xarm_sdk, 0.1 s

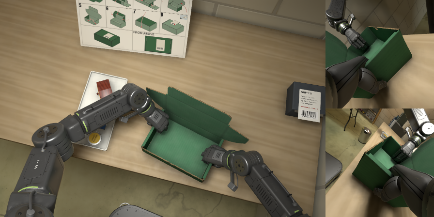R 443 -123 848, -1 -4 -100, 11 99 -4, 4, tips 13 32 102, 17 48 104, 3 49 103, -11 49 101, -23 51 92. L 491 99 837, 1 0 -100, 21 98 0, 3, tips 13 -27 104, 17 -44 105, 2 -43 104, -11 -42 102, -24 -40 92. Base. Camera 194 -38 2043, 30 12 -95, 37 -93 0
right.set_servo_cartesian([442.9, -123.0, 847.8, -177.6, -0.2, 173.5])
right.set_gripper_position(45)
right.move_thumb(13.4, 32.0, 102.3)
right.move_index(17.0, 48.3, 103.5)
right.move_middle(3.4, 49.4, 102.8)
right.move_ring(-10.6, 49.3, 101.0)
right.move_little(-22.6, 50.8, 91.7)
left.set_servo_cartesian([490.8, 99.2, 837.2, 180.0, 0.7, 167.8])
left.set_gripper_position(33)
left.move_thumb(13.4, -27.4, 103.7)
left.move_index(17.4, -43.6, 104.7)
left.move_middle(2.3, -42.8, 104.3)
left.move_ring(-10.5, -41.7, 102.1)
left.move_little(-23.6, -40.5, 92.0)
base.move(0.0, 0.0, 0.0)

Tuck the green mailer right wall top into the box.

right.set_servo_cartesian([442.9, -120.5, 848.1, -178.3, 0.0, 173.5])
right.set_gripper_position(6)
right.move_thumb(17.2, 58.1, 87.9)
right.move_index(17.0, 35.3, 98.5)
right.move_middle(3.4, 44.5, 101.8)
right.move_ring(-10.4, 47.1, 100.2)
right.move_little(-22.5, 50.7, 91.7)
left.set_servo_cartesian([490.2, 97.8, 834.5, 180.1, 0.6, 168.0])
left.set_gripper_position(0)
left.move_thumb(15.8, -59.9, 87.6)
left.move_index(16.6, -27.0, 96.7)
left.move_middle(3.9, -34.9, 99.6)
left.move_ring(-9.7, -37.5, 100.1)
left.move_little(-24.0, -40.2, 91.6)
base.move(-0.2, 0.1, 0.0)
